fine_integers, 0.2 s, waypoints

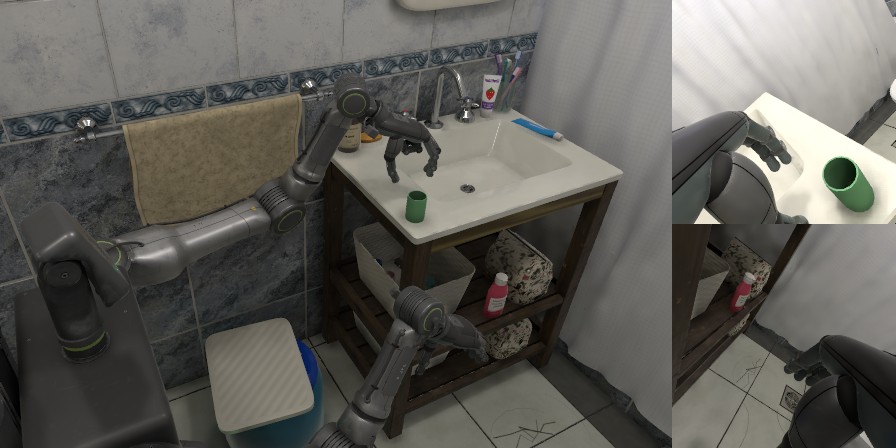R 734 -57 587, 0 0 -100, 100 0 0, 114, tips 18 -13 147, 25 124 148, 5 125 149, -15 125 145, -33 123 122. L 801 237 896, 16 -4 -99, -95 26 -17, 62, tips 18 -16 148, 28 -96 149, 8 -96 149, -12 -47 78, -25 -46 71. Camera 120 -661 1558, 38 71 -59, 89 -46 2
73432,-5670,58701,-22219,-22208,47,11420,1774,-1264,14698,2510,12407,14843,469,12464,14913,-1494,12508,14473,-3344,12295,12239,80118,23710,89647,-18440,24038,-2054,6226,1767,-1583,14838,2793,-9560,14937,753,-9618,14947,-1179,-4743,7821,-2533,-4609,7087

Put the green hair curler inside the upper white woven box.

73436,-5681,58681,-22215,-22207,13,11420,1774,-1263,14699,2510,12407,14843,469,12464,14914,-1494,12507,14473,-3344,12294,12240,78666,20008,89830,-18425,24043,-2055,6230,1758,-1636,14833,2773,-9594,14938,747,-9581,14958,-1186,-4744,7792,-2446,-4643,7034
